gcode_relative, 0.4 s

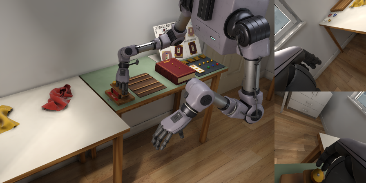R 333 -362 79, 0 -2 -100, 36 93 -2, 37, tips 15 21 124, 23 73 125, 5 72 125, -11 41 66, -27 38 59. L 370 290 272, 0 0 -100, -100 0 0, 96, tips 15 12 123, 26 -105 124, 5 -106 125, -16 -106 122, -40 -102 103. Base. Camera 796 1020 1039, -30 -78 -55, -94 34 4

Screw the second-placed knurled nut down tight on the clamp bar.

T1 G91 G1 X-0.4 Y-0.5 Z-0.8 A0.5 B0.2 C34.9 S37.0
